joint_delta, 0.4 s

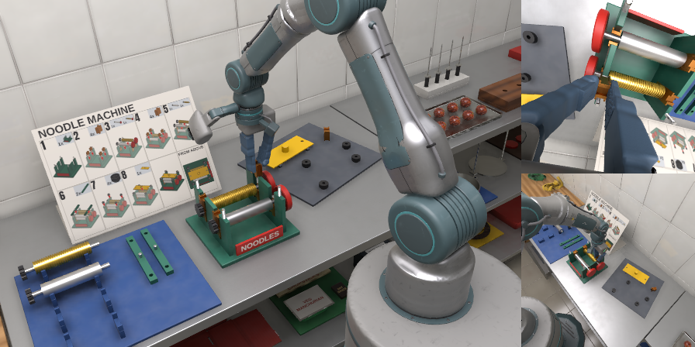R joints 4 29 105 1 45 7, 558 -37 149, 0 1 -100, 21 98 1, 17. Torso joints 233. Base. Camera -326 705 928, 62 -54 -57, -68 -73 -5

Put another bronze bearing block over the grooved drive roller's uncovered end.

R501505502502494498484 B500500500
